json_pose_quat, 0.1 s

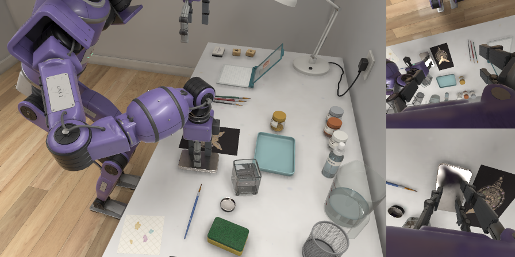R 561 -247 34, 1 0 -100, -10 99 0, 41. L 484 -42 351, 0 0 -100, 0 100 0, 128. Camera 713 -870 746, -19 71 -68, 97 26 -1
{"right": {"position": [0.561, -0.247, 0.034], "rotation": [0.003, -0.051, 0.999, -0.001], "gripper": 0.041}, "left": {"position": [0.484, -0.042, 0.351], "rotation": [0.001, 0.000, 1.000, -0.001], "gripper": 0.128}}

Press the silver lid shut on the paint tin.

{"right": {"position": [0.561, -0.247, 0.025], "rotation": [0.000, -0.051, 0.999, -0.001], "gripper": 0.039}, "left": {"position": [0.486, -0.043, 0.350], "rotation": [0.000, 0.000, 1.000, 0.000]}}
